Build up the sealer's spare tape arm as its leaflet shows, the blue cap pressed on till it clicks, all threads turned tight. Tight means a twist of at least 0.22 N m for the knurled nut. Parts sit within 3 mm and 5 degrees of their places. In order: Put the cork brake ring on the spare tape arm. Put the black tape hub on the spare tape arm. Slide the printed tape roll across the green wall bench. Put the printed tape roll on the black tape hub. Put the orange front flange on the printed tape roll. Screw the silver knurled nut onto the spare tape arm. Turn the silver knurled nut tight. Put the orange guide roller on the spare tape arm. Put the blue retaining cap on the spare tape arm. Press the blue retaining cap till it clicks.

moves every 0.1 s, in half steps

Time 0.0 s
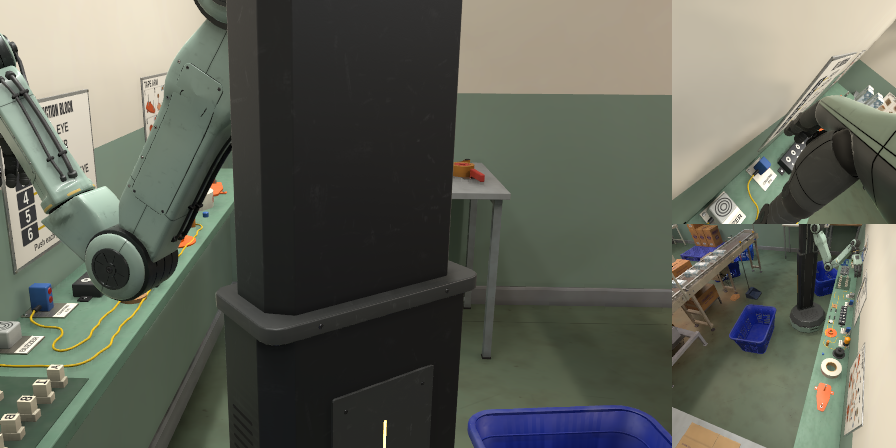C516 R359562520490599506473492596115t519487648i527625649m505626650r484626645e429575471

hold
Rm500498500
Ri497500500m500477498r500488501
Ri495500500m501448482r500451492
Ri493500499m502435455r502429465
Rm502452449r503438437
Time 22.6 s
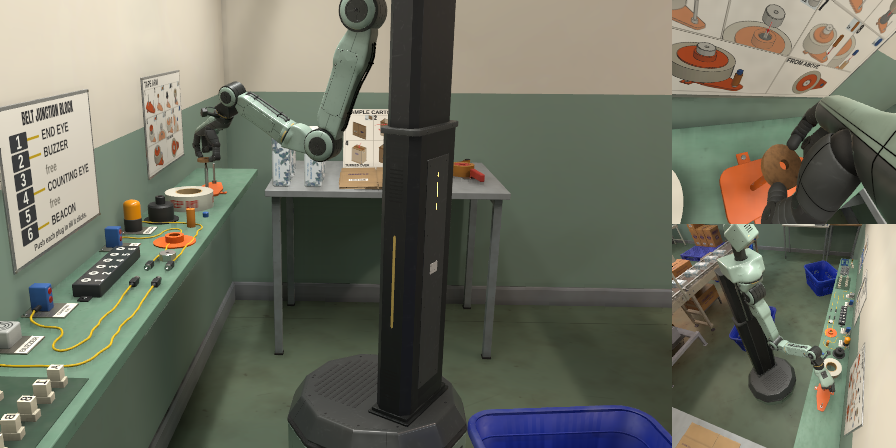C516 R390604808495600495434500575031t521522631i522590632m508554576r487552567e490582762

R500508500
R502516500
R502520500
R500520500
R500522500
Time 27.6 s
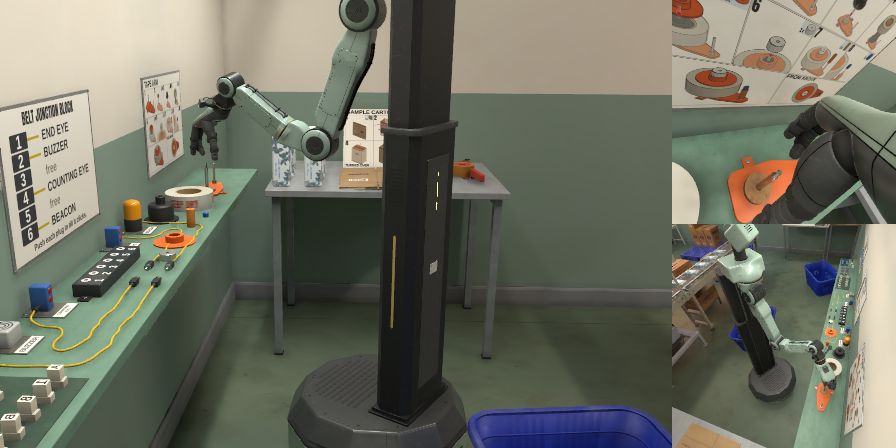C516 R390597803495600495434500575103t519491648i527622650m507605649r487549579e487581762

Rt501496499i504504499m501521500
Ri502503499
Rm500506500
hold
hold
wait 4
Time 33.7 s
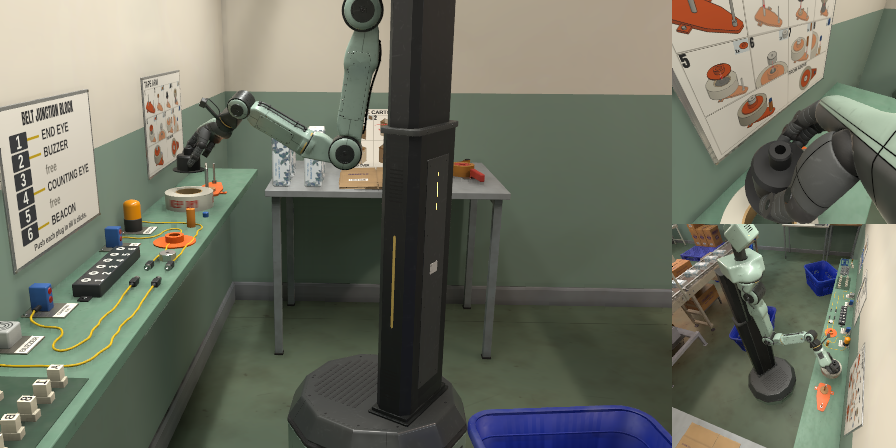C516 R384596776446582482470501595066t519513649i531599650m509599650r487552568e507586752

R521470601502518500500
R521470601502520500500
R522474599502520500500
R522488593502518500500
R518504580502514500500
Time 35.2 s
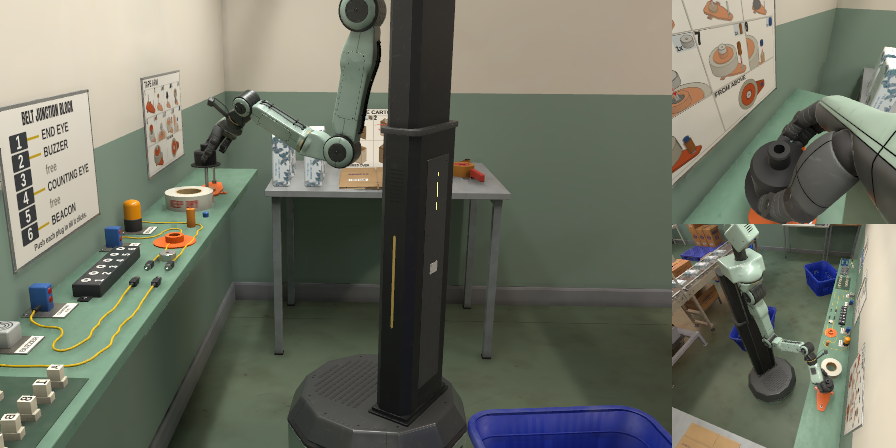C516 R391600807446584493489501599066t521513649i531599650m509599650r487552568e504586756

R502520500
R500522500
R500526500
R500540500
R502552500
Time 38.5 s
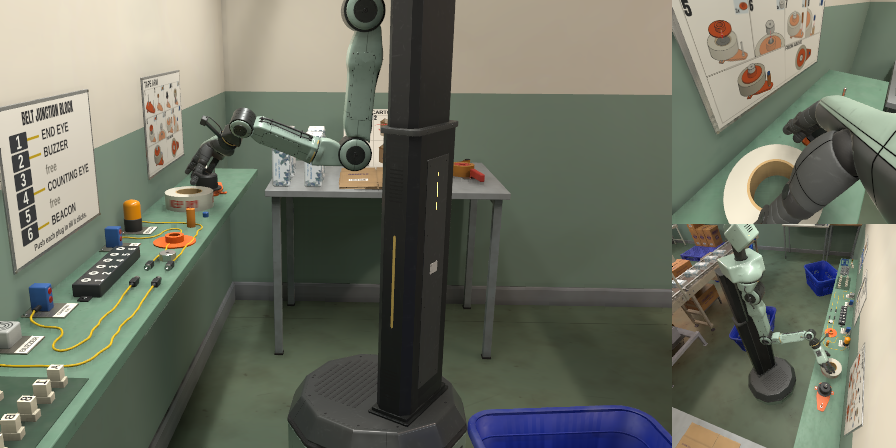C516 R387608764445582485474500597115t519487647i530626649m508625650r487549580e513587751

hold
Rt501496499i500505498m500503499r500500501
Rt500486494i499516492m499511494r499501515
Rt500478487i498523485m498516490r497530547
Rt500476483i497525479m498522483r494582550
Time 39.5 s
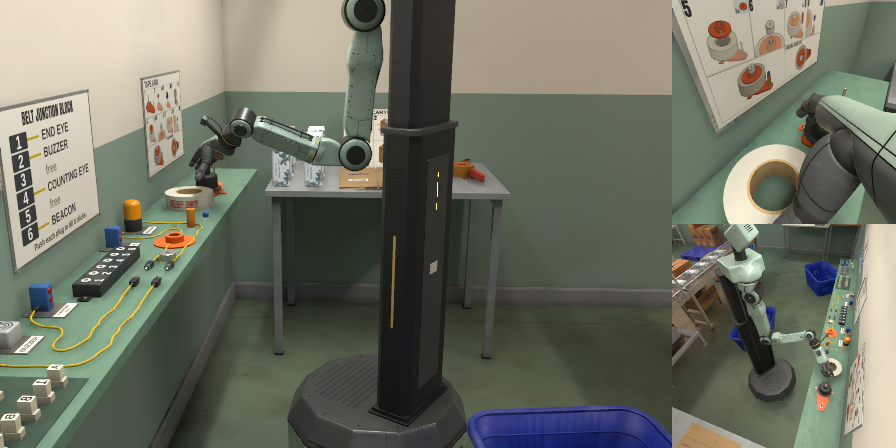C516 R387608764445582485474500597115t519457626i527656626m505655627r483656623e513587751

R494520498r500496504
R488536498t500504503i500496502m500499500
R486542498t501501501i500499501m500499501r500499501
R486542498t501502501r500500501
R488536496t500507505i500497502m500497502
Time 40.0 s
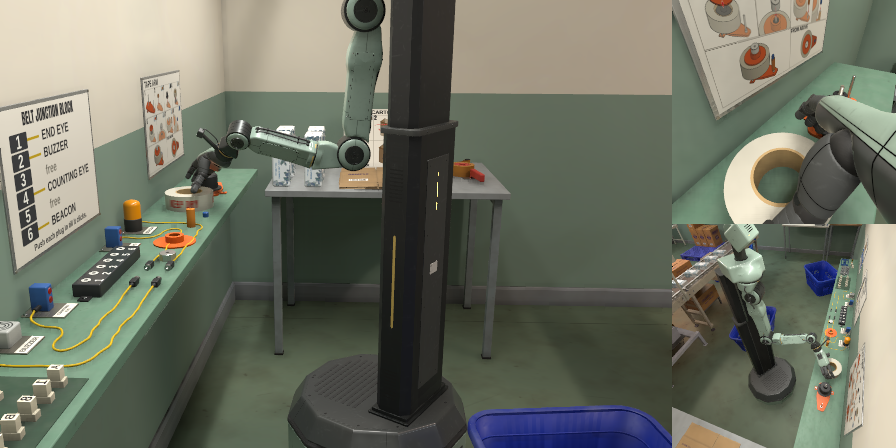C516 R384618763445582485474500597115t520460628i527652629m505653629r484652627e512587751

R492530498t500501501i500500501m500499501r500499501
R494526498t500502504i500497504m500496504r500495504
R494522498t500502504i500497503m500496504r500494505
R496512498t500504505i500494505m500496505r500494505
Rt500502502i500494505m500495504r500495504
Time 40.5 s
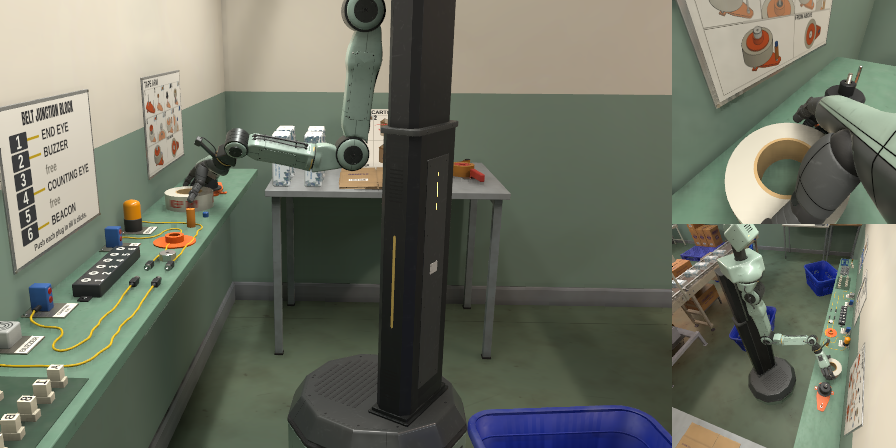C516 R383623763445582484474501597115t520464634i527647634m505648635r484646633e511587751

R500504502t500499498m500495504r500495504
R498504502i500495504m500495504r500495504
Ri500495504m500495504r500495504
Ri500495504m500496504r500495504
Ri500495504m500495504r500495504
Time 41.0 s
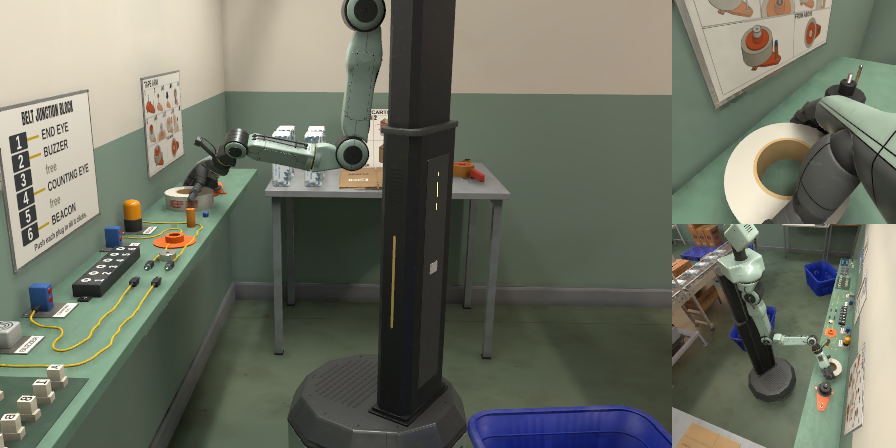C516 R383624763445582484474501597115t521462631i527641640m505640641r484638639e511587751

Ri500499500m500495504r500494504
Ri500500499m500494503r500494504
Rt499502501i500498501m500499500r500498501
Rt499509506i500491504m500497500r500496501
Rt499518510i500486506m500494500
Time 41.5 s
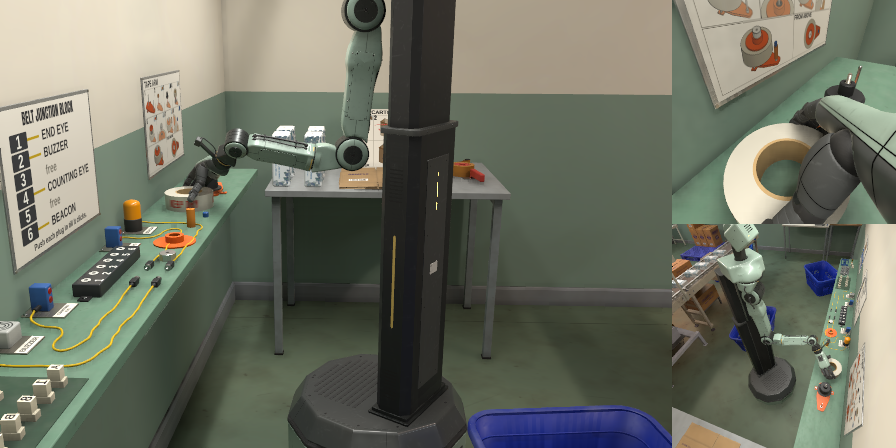C516 R383623763445582485474500597115t521463632i527639641m505637643r484635641e511587751

R500500498t499524513i500482507m500491502r500494502
R500482500m500491502
R502458500t497520508i499481507m500488504r500494502
R500428504t499521508i500481507m500487504r501494502
R504410510t499520507m500488504r501494502
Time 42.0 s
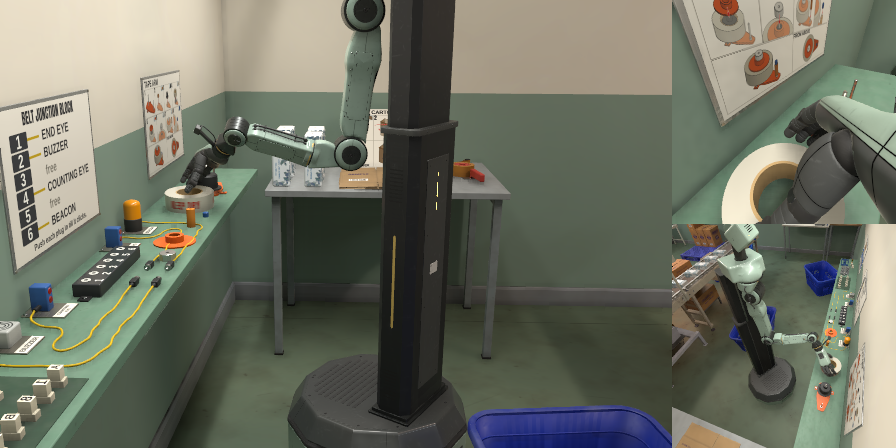C516 R383612764445582485474500597114t520488645i527619649m505624647r484628644e510586751

R503412524500504500500t501517504i500486505m500490504r500499501
R503418538500506500500t500522504i500485504m500488503r500499500
R505442544500506500500t500486497i500496500m500494502r500501501
R503474526500504500500t500482497i500506498m500495500r500498501
Rt500483498i500508497m500496499
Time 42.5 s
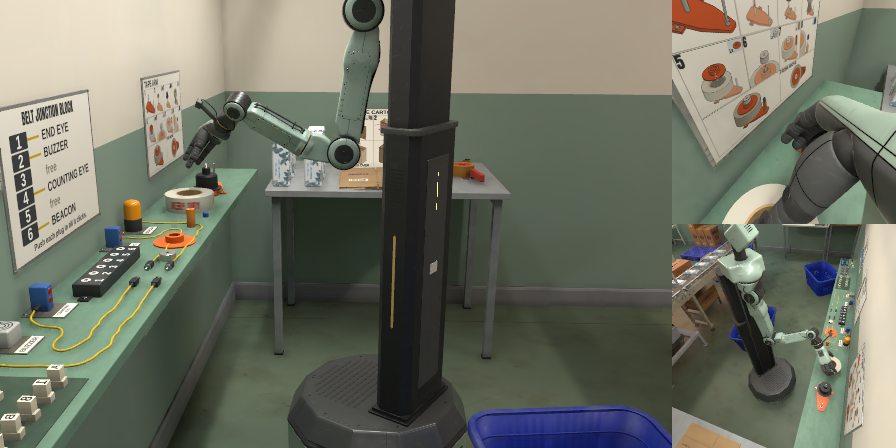C516 R384597772444582487478501598103t520489647i527610651m505613650r484627645e505586751

Ri500501499r500496501
R500500500t500503502m500495500r500495500
Rt500505502i500495500m500495500r500495500
Ri500495500m500495501r500495500
Rt500504501m500495500r500495500
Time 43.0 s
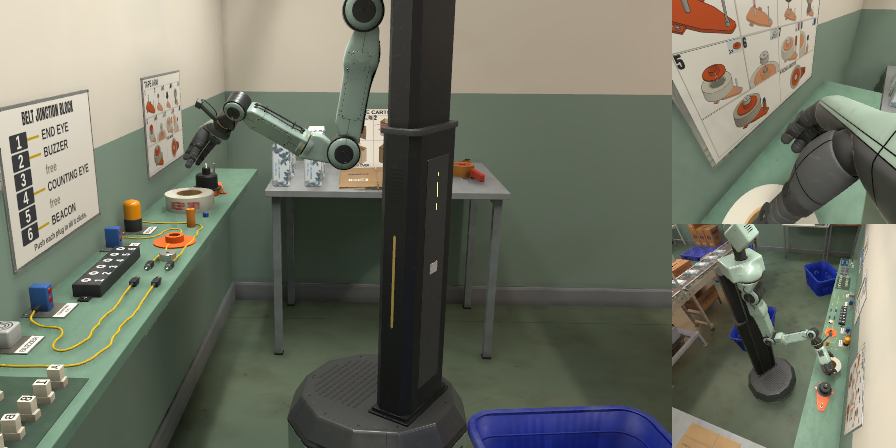C516 R384597772444582487478501598098t520489648i527608650m505605650r484619645e505586751

Rt500505501i500495500m500495500r500495500
Rt500505500i500495500m500495500r500495500
Rt500505500i500495500m500495500r500495500
Rt500504500i500495500m500495500r500495500
Rt500503500i500511500m500515500r500501500
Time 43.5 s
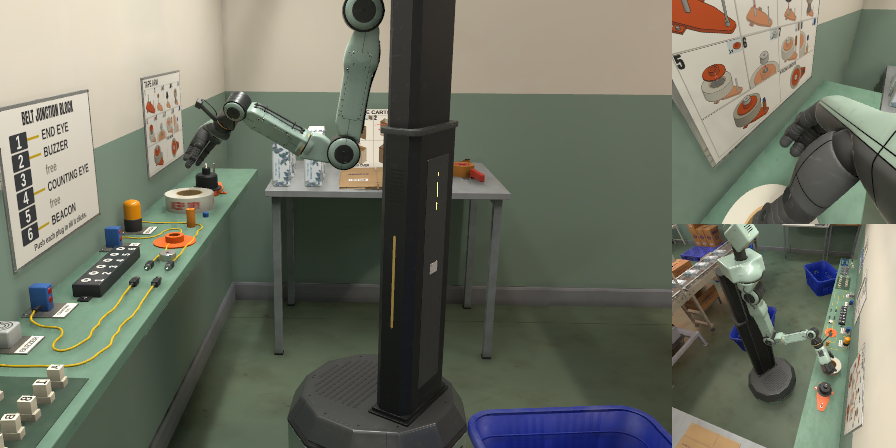C516 R384597772444582487478501598083t520497649i527601650m505598650r484611645e505586751

Rt500498500i500516500m500520500r500506500
R500500500500498500500t500494500i500517500m500521500r500510500
Rt500491499i500513499m500514499r500509500
Rt500490498i500511498m500512499r500511499
Rt500489496i500511496m500511497r500511497
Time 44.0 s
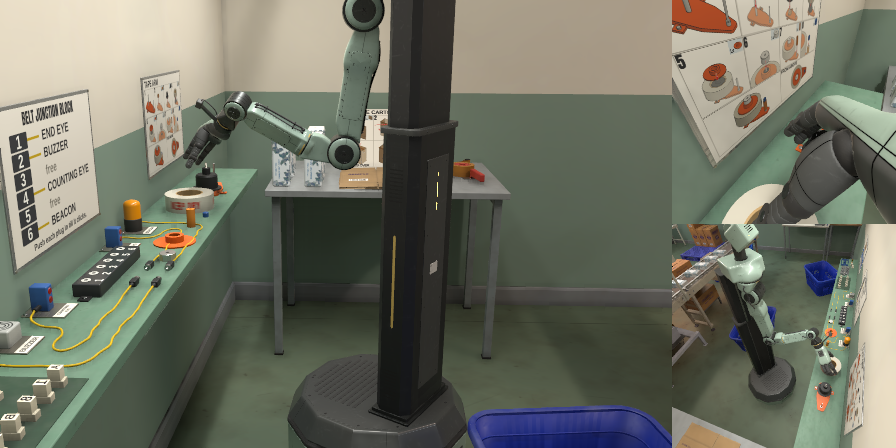C516 R384597772444582487477501597115t520487647i527626649m505626649r484626645e505586751

Rt500489494i500510494m500511495r500512495
Rt500488493i500512493m500511493r500511493
Rt500488493i500510493m500511493r500511493
Rt500488493i500512491m500510492r500510492
Rt501489492i500511491m500510492r500510492
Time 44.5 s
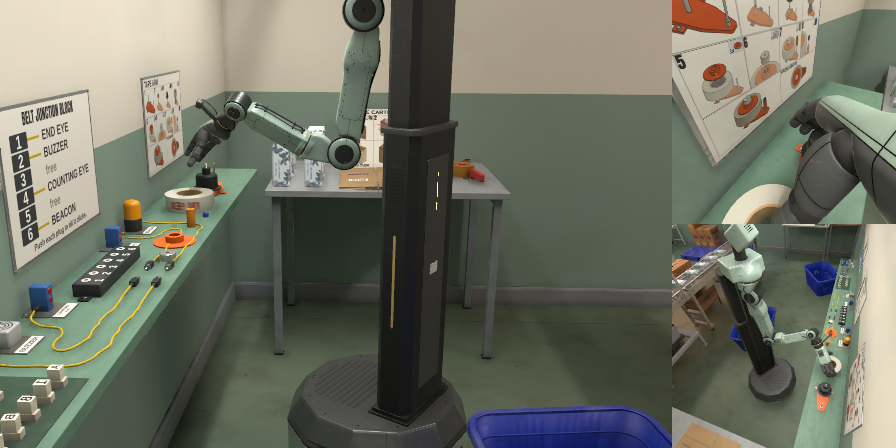C516 R384597772444582487478500597115t520468638i527642638m505642639r484643635e505586751

Rt498493492i500511491m500510491r500510491
Rt500496495r500507494
hold
R500500498t501499498
R504506490500498500500t500499498
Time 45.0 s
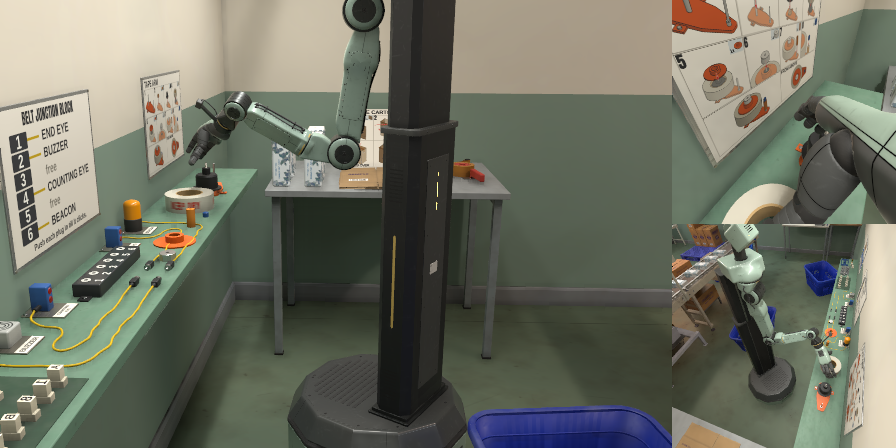C516 R384597771444582487477501597115t520462631i527651631m505651632r484651627e505586751

R508516482500494500500
R513526470500488500500
R515534462500484500500
R515538460500484500500
R513538462500486500500
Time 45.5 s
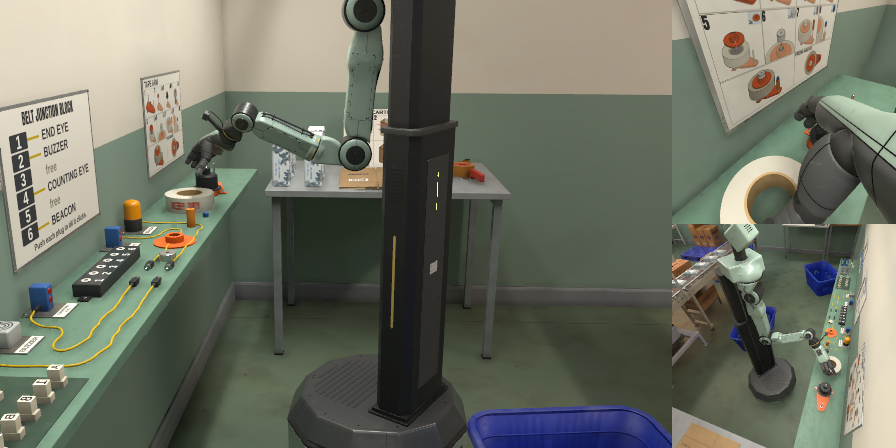C516 R388606762446582480466500594115t520462630i527651631m505651632r484651627e513587751

R507534474500492500500
R500530488500496502500
R498518496
hold
hold
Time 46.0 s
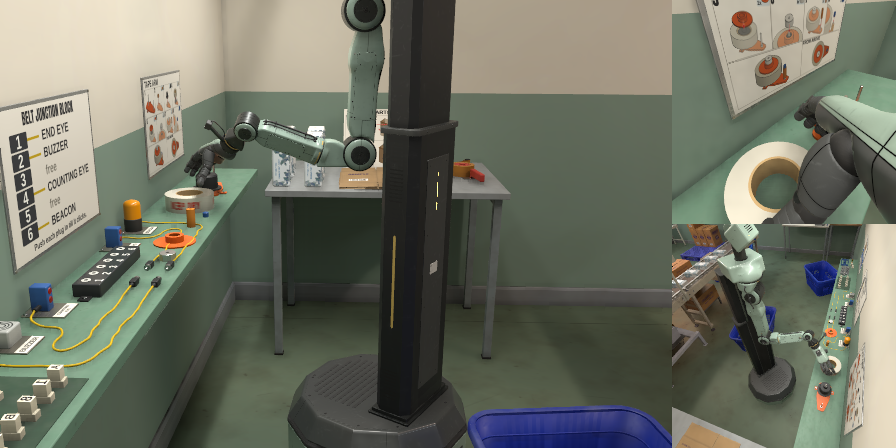C516 R388611759446582479463500593115t520462630i527651631m505651632r484651627e516587751

R494516498
R490532496
R488536496
R490532498
R492528498
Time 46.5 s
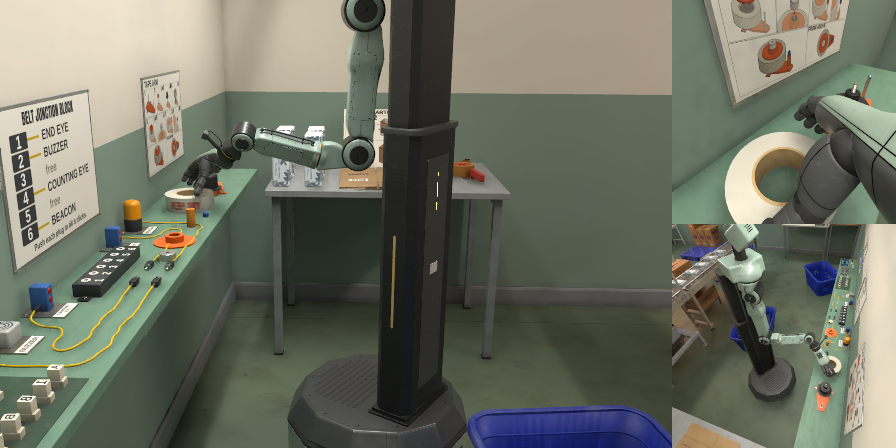C516 R385619758446582479463500593115t520462630i527651631m505651631r484651627e515587751

R494526498t500501502i500498502m500499502r500499501
R494524498t500504506i500494505m500495505r500495504
R494520498t500505506
R498512498t500505505i500494505m500494505r500495504
Rt500500499i500495504m500494504r500496504
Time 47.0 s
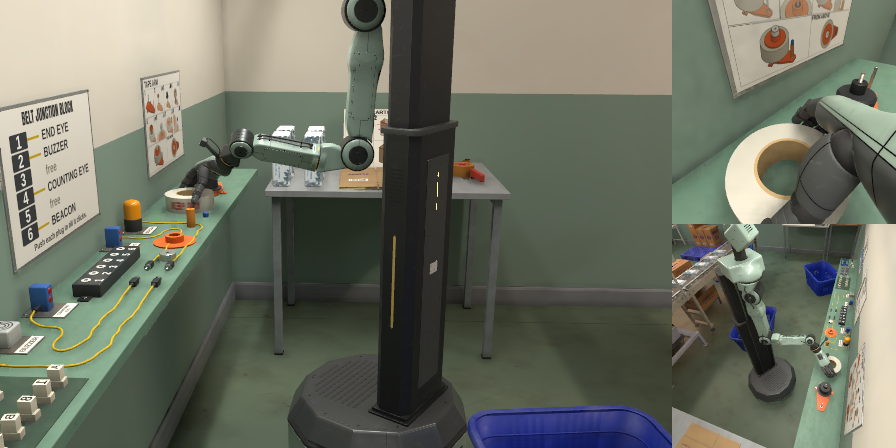C516 R384623757446582478463500593115t521465635i527644637m505645637r484646632e515587751

R500504500500500498500t499498497i500495504m500494504r500496504
Ri500495504m500495504r500496504
Ri500500501m500496504r500495504
Rt499500500i500500499m500495503r500495504
Rm500497502r500494504
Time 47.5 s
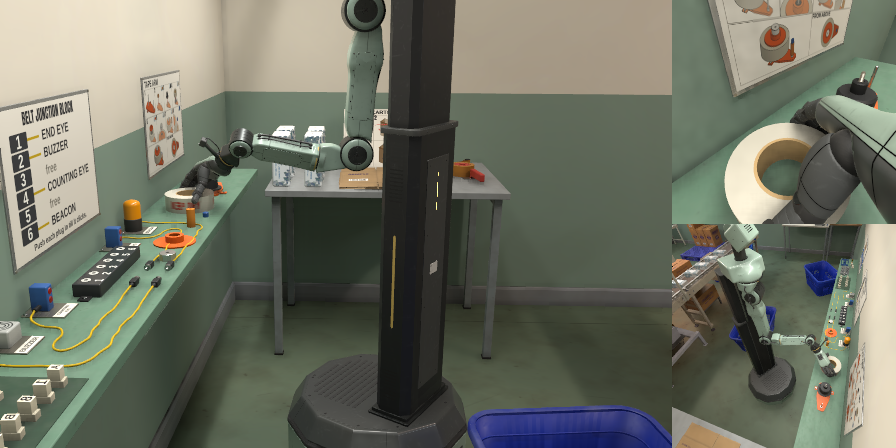C516 R384623758447582478463501593115t520462632i527642639m505639642r484639638e514587751

Rt499508505i500492504m500497500r500494504
Rt499516509i500486506m500494501
Rt500523512i500482507m500491501
Rm500491502r500494502
Rt498519508i499482507m500488503r500493502
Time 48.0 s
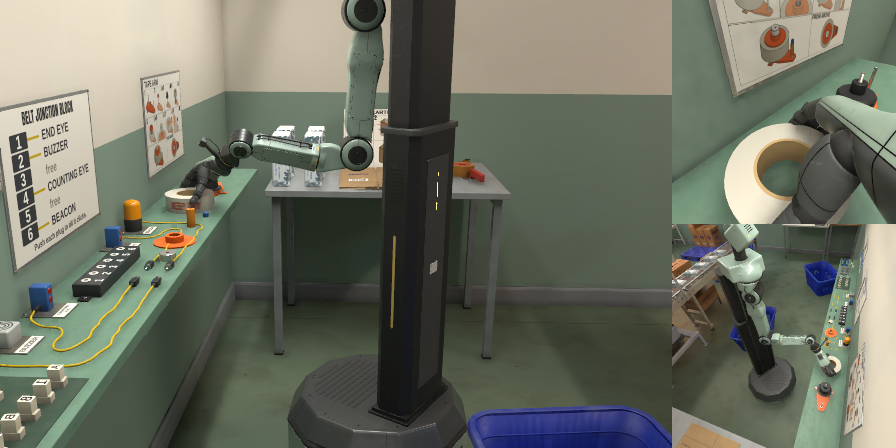C516 R384623758447582479463500593115t522471638i528637641m505637642r484634641e514587751

R500498500t498519508i499481508m500487504r500493502
R500478500
R500454500498500500500
R498422504498502500500
R502400512
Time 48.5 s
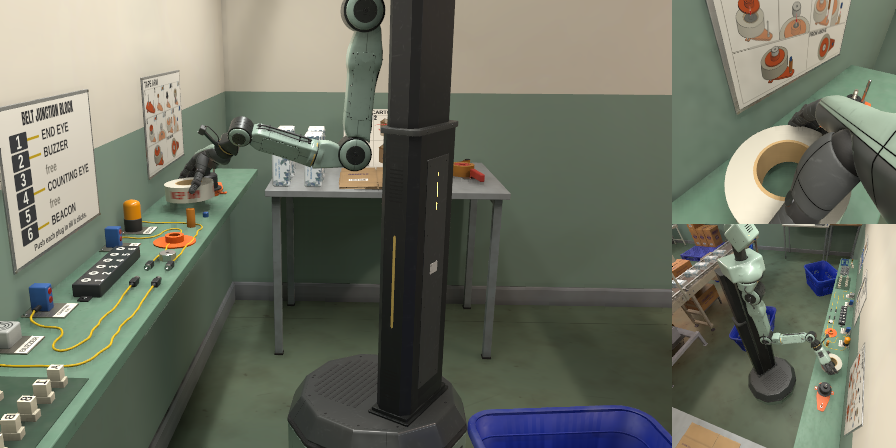C516 R384612758447582479464501593115t521472640i528637643m504636644r483633641e513587751

R503398530500504500500t498517506i498481506r501494502
R505410550500508500500
R506428570500510500500
R508446586500514500500t498516505m502487502r501493502
R510464596502516500500
